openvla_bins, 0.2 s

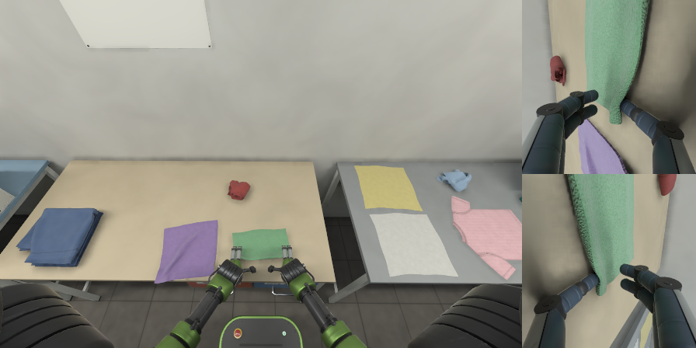R 113 363 968, 1 -21 98, -2 -98 -21, 30, tips 0 -24 145, 12 23 147, -12 23 146. L -104 367 965, 0 -20 98, 2 98 20, 31, tips 0 25 145, 12 -23 147, -12 -23 146. Base. Head 0 52. Camera 1797, 0 -62 -78

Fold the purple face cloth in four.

135 128 128 128 128 128 63 128 128 128 128 128 128 128 128 128 120 128 128 128 128 128 63 128 128 128 128 128 128 128 128 128 128 128 128 128 128
